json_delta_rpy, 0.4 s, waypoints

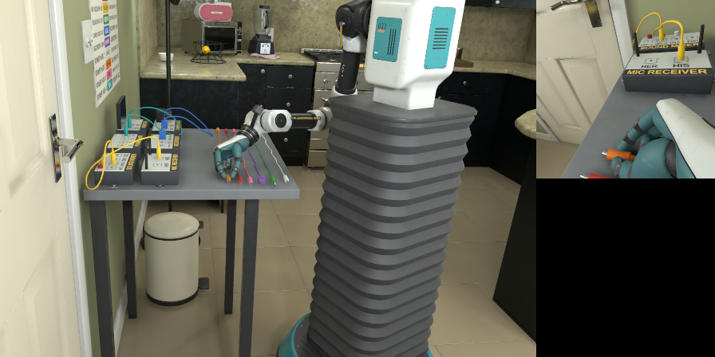R 415 -220 865, 32 66 -68, 90 -44 0, 0, tips 16 36 124, 16 57 125, 7 44 67, -10 40 60, -21 40 54. Base. Camera 1085 909 1338, -55 -76 -34, -82 57 6

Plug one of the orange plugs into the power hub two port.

{"arm": {"position": {"x": -0.2, "y": -0.8, "z": 12.9}, "rotation": {"roll": -0.5, "pitch": 0.4, "yaw": 0.3}, "thumb": {"thumb_x": 0.0, "thumb_y": 4.0, "thumb_z": -1.0}, "index": {"index_x": 0.0, "index_y": -4.0, "index_z": -1.0}, "middle": {"middle_x": 0.0, "middle_y": 1.1, "middle_z": -1.9}, "ring": {"ring_x": 0.0, "ring_y": 1.1, "ring_z": -2.1}, "little": {"little_x": -0.2, "little_y": 1.4, "little_z": -1.3}}, "base": {"forward": 0.4, "left": 0.2, "turn_left": 0.0}}
